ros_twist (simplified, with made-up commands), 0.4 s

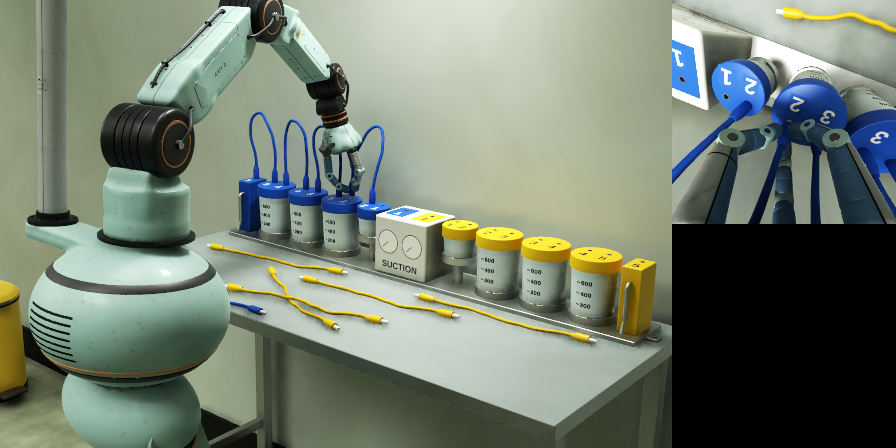R 648 106 171, 18 -17 -97, 21 97 -13, 8, tips 0 -10 145, 11 7 145, -11 6 145. Base. Camera -978 -1271 676, 72 64 -27, 66 -75 0

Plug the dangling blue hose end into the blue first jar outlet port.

twist: {linear: {x: 0.001, y: -0.005, z: -0.021}, angular: {x: 0.00, y: 0.00, z: 0.00}}
gripper: {position: 0.044}
thumb: {thumb_x: 0.000, thumb_y: 0.000, thumb_z: 0.000}
index: {index_x: 0.000, index_y: 0.000, index_z: 0.000}
middle: {middle_x: 0.000, middle_y: 0.000, middle_z: 0.000}
cmd_vel: {linear: {x: 0.000, y: 0.000}, angular: {z: 0.000}}
